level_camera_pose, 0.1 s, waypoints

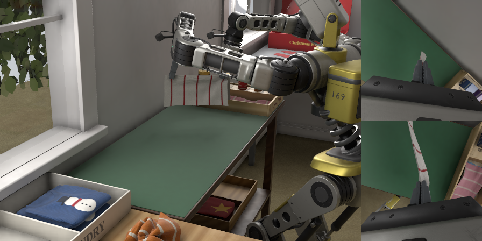R 163 482 1840, -24 97 -1, -7 0 100, 2. L -29 482 1826, -24 97 -2, -7 0 100, 2. Base. Camera 678, 0 34 94, 100 -1 0
R541621710476597499493500600002 L493620706476597498493500600002 B500500500

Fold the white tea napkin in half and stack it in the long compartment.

R541620710476597498492500600000 L492621706476597498492500600000 B500500372
